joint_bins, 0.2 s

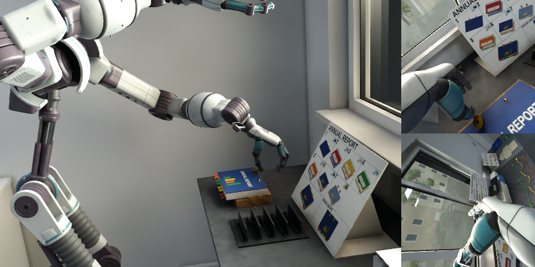R joints 33 102 10 133 -133 66 1, 627 -439 737, 95 30 -1, 27 -87 -41, 119, tips 21 -14 152, 30 130 154, 6 130 155. L joints 64 31 -62 98 26 -71 51, 740 35 81, 0 0 -100, -99 16 0, 47, tips 20 -25 153, 34 -92 154, 9 -92 155. Torso joints 516. Base. Camera 396 -1630 740, 5 96 -28, 99 -9 -10

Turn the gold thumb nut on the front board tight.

126 130 130 128 128 128 130 255 128 128 128 128 128 128 128 128 128 128 124 125 133 123 122 135 101 129 130 128 128 128 128 128 128 128 128 128 128 128
